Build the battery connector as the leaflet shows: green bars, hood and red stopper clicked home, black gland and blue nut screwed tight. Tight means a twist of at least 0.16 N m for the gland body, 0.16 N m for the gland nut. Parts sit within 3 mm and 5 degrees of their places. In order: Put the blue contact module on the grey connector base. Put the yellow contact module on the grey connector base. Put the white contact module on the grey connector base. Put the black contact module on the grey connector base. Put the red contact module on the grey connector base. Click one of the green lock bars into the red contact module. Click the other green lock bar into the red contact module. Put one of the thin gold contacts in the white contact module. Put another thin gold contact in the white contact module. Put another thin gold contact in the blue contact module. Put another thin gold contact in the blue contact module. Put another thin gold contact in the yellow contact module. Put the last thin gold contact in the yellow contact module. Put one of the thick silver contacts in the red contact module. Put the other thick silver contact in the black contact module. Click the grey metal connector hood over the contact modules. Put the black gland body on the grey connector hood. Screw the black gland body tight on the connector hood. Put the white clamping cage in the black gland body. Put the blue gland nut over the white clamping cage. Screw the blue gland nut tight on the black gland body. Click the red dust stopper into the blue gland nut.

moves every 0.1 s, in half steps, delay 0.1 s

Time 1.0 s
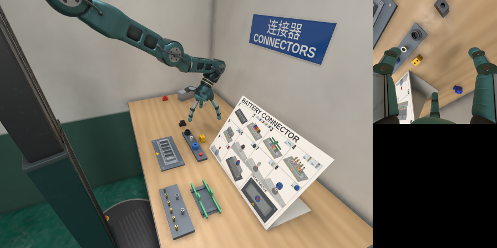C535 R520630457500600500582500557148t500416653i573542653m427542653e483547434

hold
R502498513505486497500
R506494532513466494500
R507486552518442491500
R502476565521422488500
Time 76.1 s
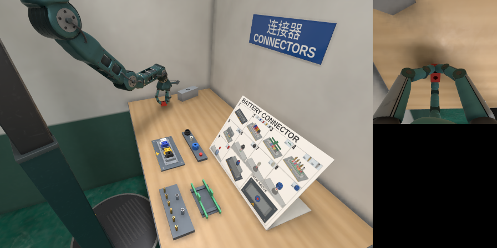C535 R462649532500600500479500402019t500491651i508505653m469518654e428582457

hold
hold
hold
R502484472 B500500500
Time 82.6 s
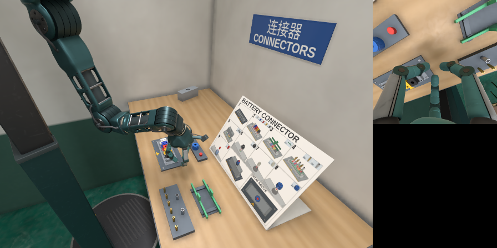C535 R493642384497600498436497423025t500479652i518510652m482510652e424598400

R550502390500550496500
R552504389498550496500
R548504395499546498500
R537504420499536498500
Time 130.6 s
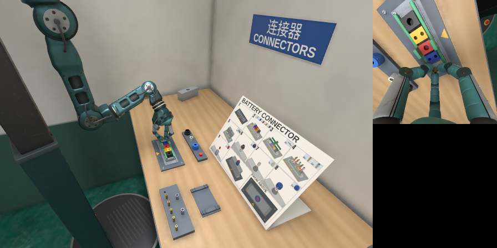C535 R471645430500600501423500564012t500486652i513507652m487507652e401602408

R500480500
R500472500
R501472484500506500500
R505480455500516500500
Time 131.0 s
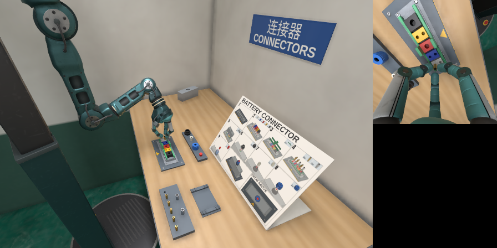C535 R471641430500600501423500564013t500485652i513507652m487507652e402602409

R510488422499530503500
R512494395499540503500
R515498378500546500500
R514502371497550499500
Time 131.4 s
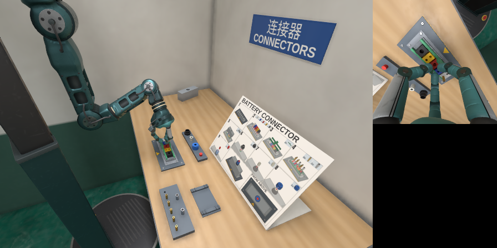C535 R473639413499600501440499580013t500485652i513507652m487508652e402602409

R513502374497550499500
R513504374498550501500
R515506373498548501500
R515508373497548499500
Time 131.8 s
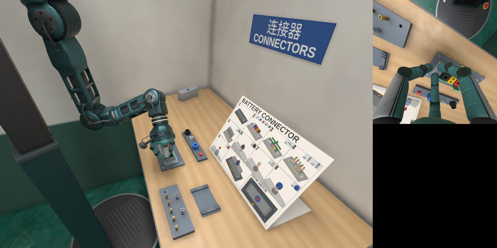C535 R475639386500600501472499596013t500485652i513507652m487508652e407601409

R515512373497548499500
R515516373496550502500
R513516392496542502500
R509516425497528499500
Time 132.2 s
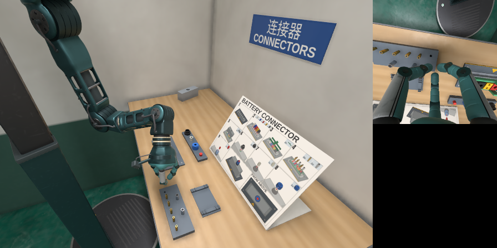C535 R478642360500600501506499600013t500485652i513507652m487508652e418600403

R504514458497516499500
R502510481497508499500
R502506495
hold
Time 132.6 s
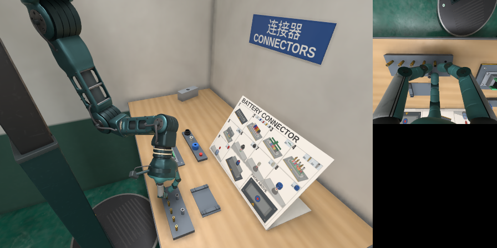C535 R479644352500600500517500599013t500485652i513507652m487508652e424598398

hold
R500500500
hold
hold
R498504501
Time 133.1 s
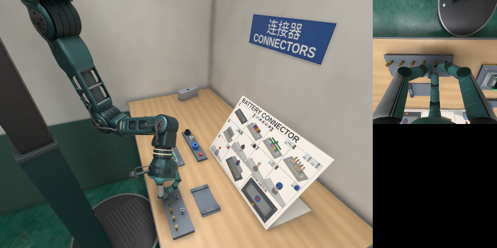C535 R479645352500600500517500599013t500485652i513507652m487508652e424598399

R498508501
R498510501
R500510500
R500518500
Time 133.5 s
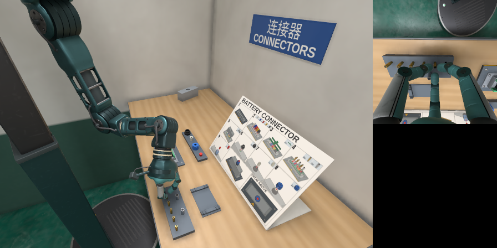C535 R479646352500600500517500599013t500485652i513507652m487508652e423598399

R500524500
R500520500
R500512500
hold
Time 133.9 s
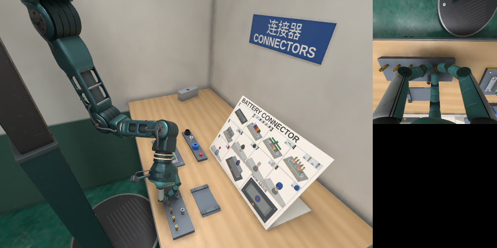C535 R479650352500600500517500599013t500485652i513507652m487508652e423599399

hold
hold
Rt500505500i496498500m504497500
hold
Rt500505500m505497500
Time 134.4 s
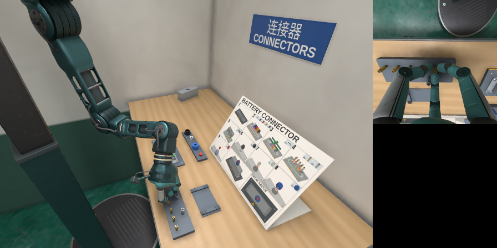C535 R479651352500600500517500599010t500488652i512507652m488507653e423599399

Rt500505500i496498500m505497500
Rt500502499i498499499m503498498
Rt500504497i493496496m507496495
Rt500507495i489494493m511494492
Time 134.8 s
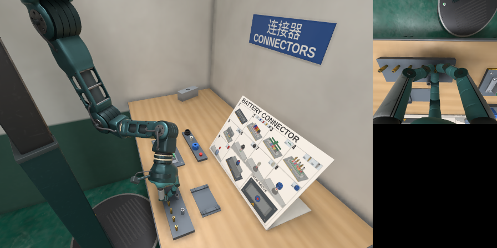C535 R479651352500600500517500599005t500490653i510506653m491505653e423599399

Rt500508495
R500494500t500507496
R500486500
R500474500
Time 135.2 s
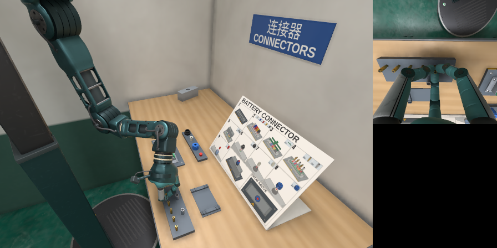C535 R479650352500600500517500599003t500491651i509505652m491505652e423599399

R500466500
R500460513501496502500
R495456536501486502500
R490460567500474500500
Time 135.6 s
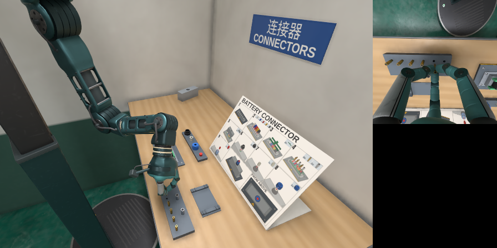C535 R479643354500600500515500599003t500491651i509505652m491505652e423598399

R483468599500462500500
R479474619500454500500
R479480625501452502500
R479486625503452501500
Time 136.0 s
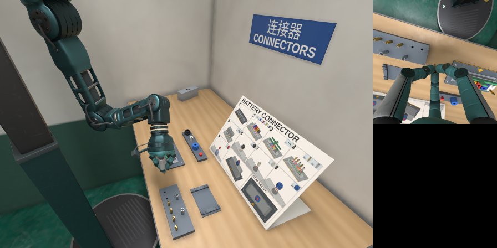C535 R475636375500600499486501599003t500491651i509505652m491505652e414601406

R479490625503450501500
R480494627503450501500
R480496627503450501500
R480498627502450499500
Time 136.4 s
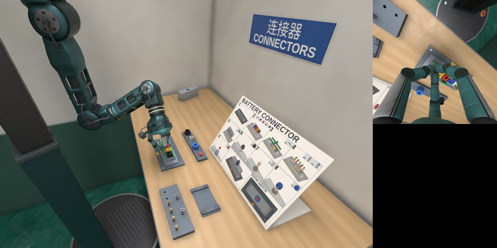C535 R471634401500600499453501588003t500491651i509505652m491505652e404602409

R481500628502452499500
R483504610503458501500
R489506578503470501500
R493508545503482501500
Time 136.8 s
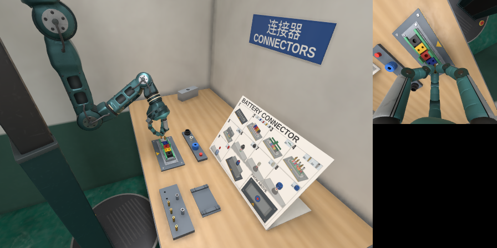C535 R467634425500600499427501569003t500491651i509505652m491505652e401602408

R498506523503492501500
R500504509
hold
hold
R500500500
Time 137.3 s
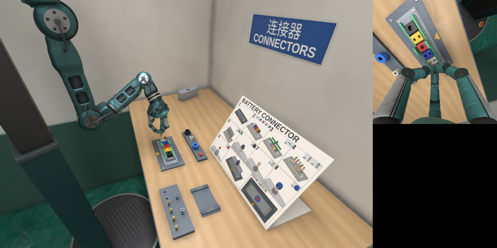C535 R467635429500600500424500565003t500491651i509505652m491505652e401602408

Rt500506497i489494493
hold
hold
R502512499502500504500
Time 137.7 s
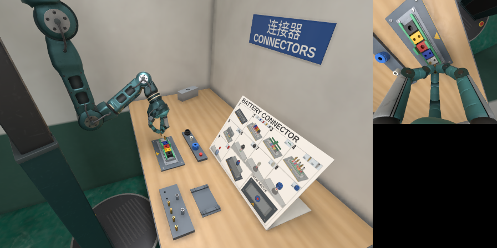C535 R467635429500600500424500565003t500491651i509505652m491505652e401602408

R504522498503500507500
R504528498
R502528499
R498524501
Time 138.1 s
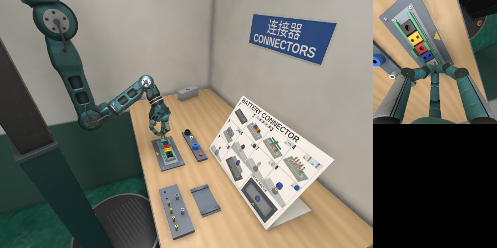C535 R467639429496600501424496565003t500491651i509505652m491505652e402602409

R498518501
R500516500
R500516500
R500514500
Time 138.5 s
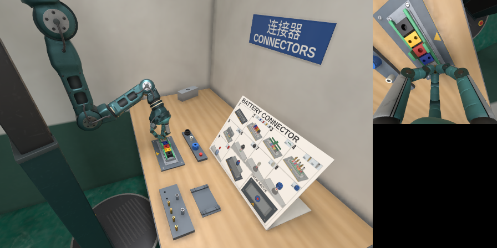C535 R467643429497600501424496564003t500491651i509505652m491505652e400602408

R500508500
R500504500
hold
hold
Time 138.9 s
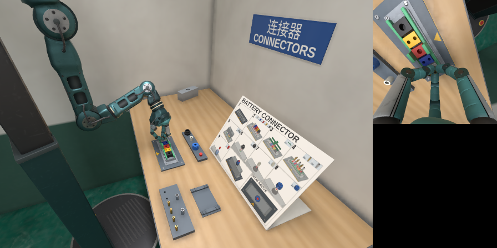C535 R467645429497600501424496565003t500491651i509505652m491505652e400602408

hold
Rt500503498i495497497m505497497
Rt500499500i499500500m501500500
Ri501500500m499500500
Rt500499500i501501500m499501500
Rt500498500i502501500m498501500
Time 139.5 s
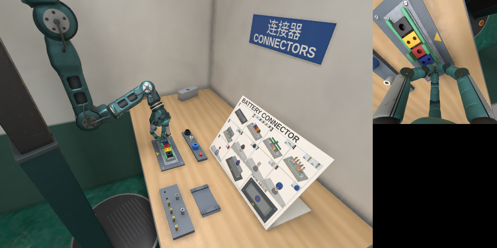C535 R467645429497600501424496565006t500489652i510506652m490506653e400602408

hold
hold
Rt500498500m499501500
R500496500
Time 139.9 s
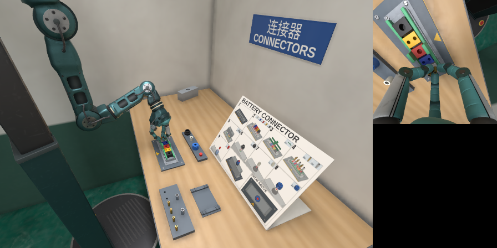C535 R467645429497600501424496565010t500487652i512507652m489507653e400602408

R500488500t500498501i501501500m499501500
R500480500
R500472500
R503472483500506500500
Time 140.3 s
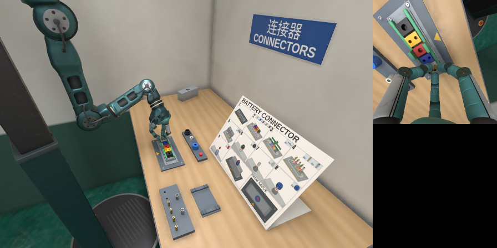C535 R467642429497600501424497565013t500485653i513507652m488507653e400602408

R508480452500516500500
R515490415498530501500
R519496387497540499500
R523498372497546499500
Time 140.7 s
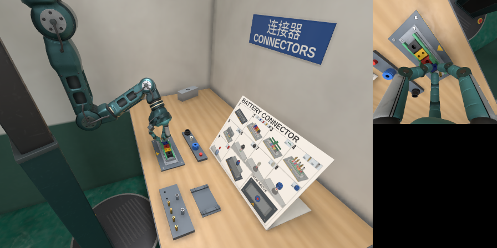C535 R469638417497600502434497575013t500485653i513507652m487507653e401602408

R524500365497548499500
R526502364497548499500
R526506364495548498500
R524508365495548498500
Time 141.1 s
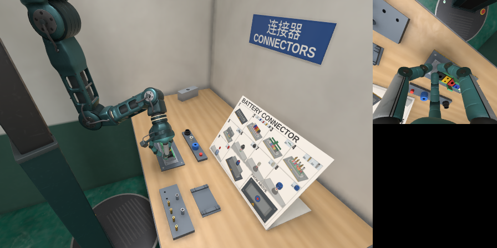C535 R474639389498600502463497593013t500485653i513507652m487507653e405602409

R524508365495550498500
R526510364497550499500
R526514364497548499500
R522516383496540497500
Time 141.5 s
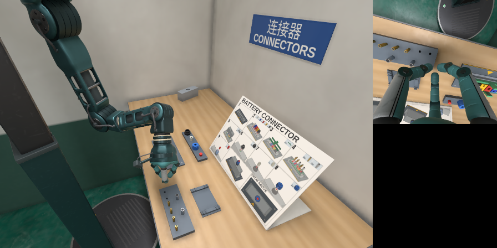C535 R479641361499600502498498600013t500485653i513507652m487507653e418600403

R514516418497528499500
R509514454497518499500
R504510480
R502506495
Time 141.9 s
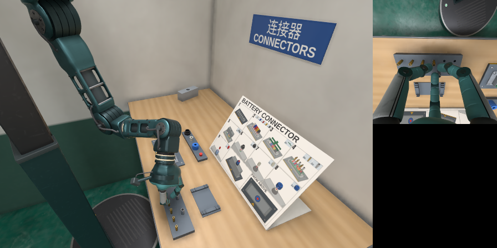C535 R482644345500600501517499599013t500485653i513507652m487507653e428597395

hold
hold
hold
hold
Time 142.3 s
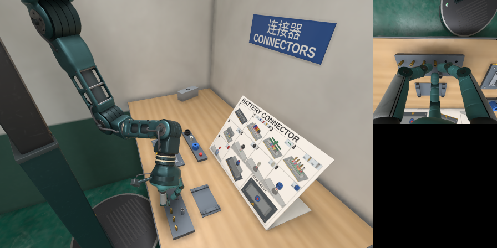C535 R482645345500600500517500599013t500485653i513507652m487507653e428596395

hold
R498504501
R498510501
R497512499498502501500
R499510498
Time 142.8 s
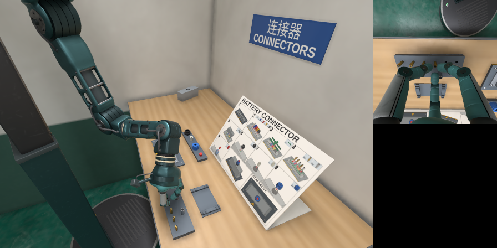C535 R482646345500600500517500599013t500485653i513507652m487507653e427597395

R500516500500500500500
R501522502
R498520501
R500512500
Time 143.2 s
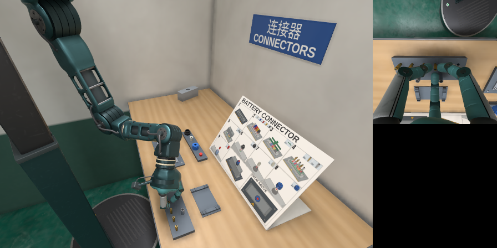C535 R481649345500600500517500599013t500485653i513507652m487507653e427597395

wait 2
R500500500
hold
Rt500503500i498499500m503499500
Rt500506500i496498500m504497500
hold
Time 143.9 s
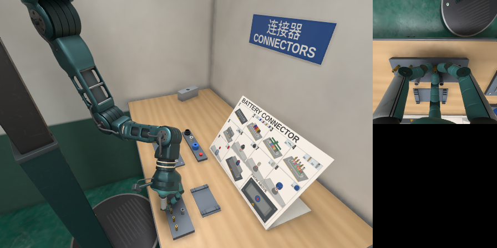C535 R481651345500600500517500599012t500486653i513507652m488507653e427597395

Rt500506500i496498500m505497500
Rt500502499i499499499m502499499
Rt500504497i494497496m506497496
Rt500507495i490494494m510494493
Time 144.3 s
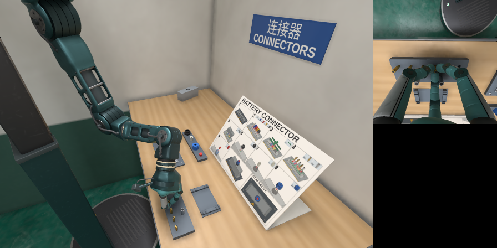C535 R481651345500600500517500599005t500491653i510506653m491505654e427597395

Rt500509495i489494493m511493493
R500498500i489494494
R500490500t500508496
R500480500
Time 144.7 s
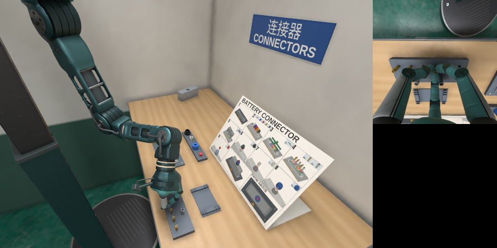C535 R481651345500600500517500599003t500491652i509505652m491505652e427597395

R500470500
R500462504
R499458525500492500500
R494458552501484502500
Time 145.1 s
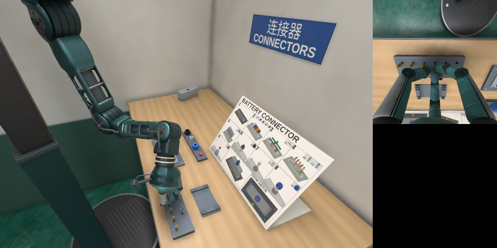C535 R481645345500600500517500599003t500491652i509505652m491505652e427597395

R488464587501472502500
R485470613500464500500
R483478628500460500500
R484482629502460499500
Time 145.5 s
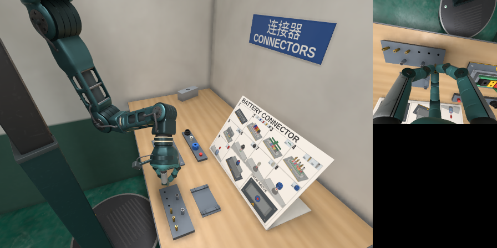C535 R480637361500600499499501600003t500491652i509505652m491505652e421599402

R487488630503460501500
R487492630503458501500
R487496630503458501500
R485498631503458501500
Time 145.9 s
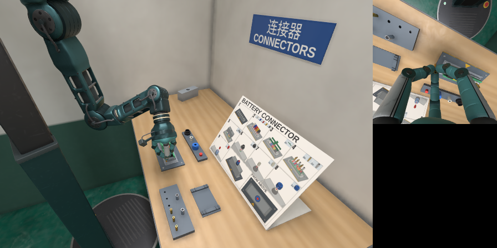C535 R477634389500600499470501595003t500491652i509505652m491505652e410601409

R485500631503460501500
R485502627502462499500
R489504598502470499500
R494506563503480501500
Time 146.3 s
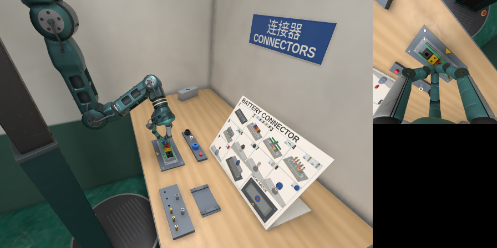C535 R474634415500600499444501583003t500491652i509505652m491505652e406602410

R498506532503490501500
R501506515503494501500
hold
hold
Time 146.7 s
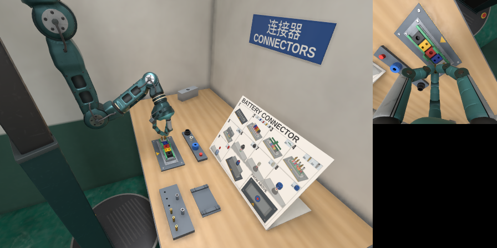C535 R473635424500600500436500577003t500491652i509505652m491505652e406601411

hold
hold
hold
R502512499502500499500
R502522499504500498500
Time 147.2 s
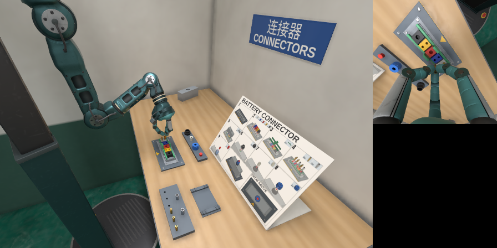C535 R473635424500600500435500576003t500491652i509505652m491505652e406601411

R501530497
R499528498
R500520500
hold
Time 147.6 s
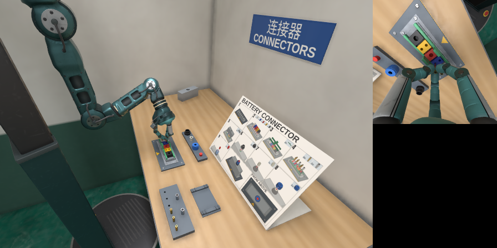C535 R473641424500600502436499576003t500491652i509505652m491505652e404602410

R500504500
R500506500
hold
hold
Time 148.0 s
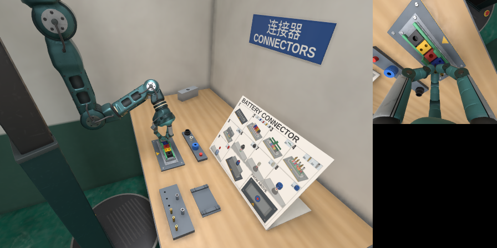C535 R473642424500600502435499576003t500491652i509505652m491505652e404602410

hold
Rt500504498i495497497m506497497
Rt500501500i499500500m501500500
Rt500499500i501500500m499500500
Rt500498500i501501500m499501500
Rt500498499i502501499m498501499
Rt500497499i502501499m498501499
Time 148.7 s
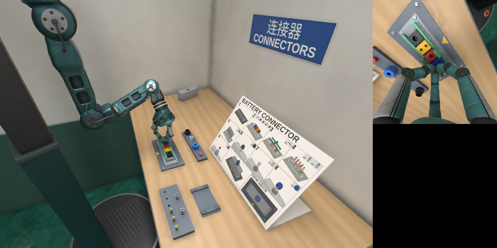C535 R473642424501600502435499576007t500489652i511506652m490506653e404602410

Rt500498500i502501500
Rt500497500m498501500
R500496500t500498501i500500501
R500490500m499501501
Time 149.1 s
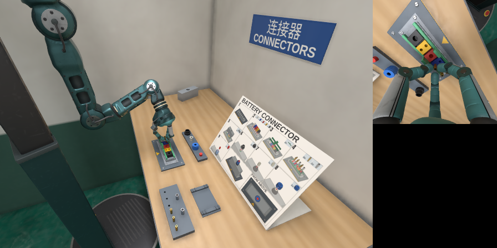C535 R473642424501600502435499576012t500486652i513507652m488507652e404602410

R500480500
R500472500
R502472486500504500500
R506480457500512500500
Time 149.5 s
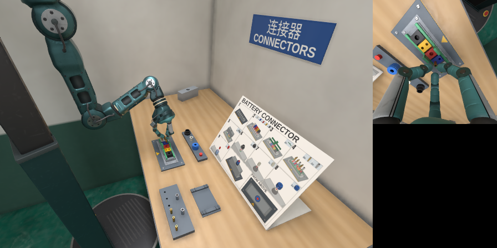C535 R473638424501600502436499576013t500485653i513507652m487508653e405602410

R511490424500522500500i501500500
R514496398498530501500
R514500385498534501500
R516502380498534501500
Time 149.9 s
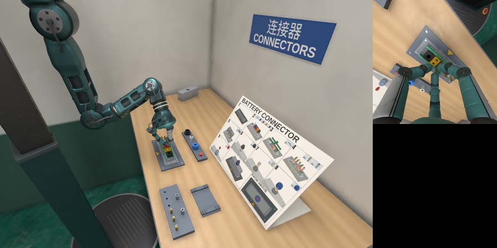C535 R475635407501600502450499586013t500485653i513508652m487508653e405602410

R516504380498534501500
R517506381498536501500
R517508381496536502500
R518508379496534500500
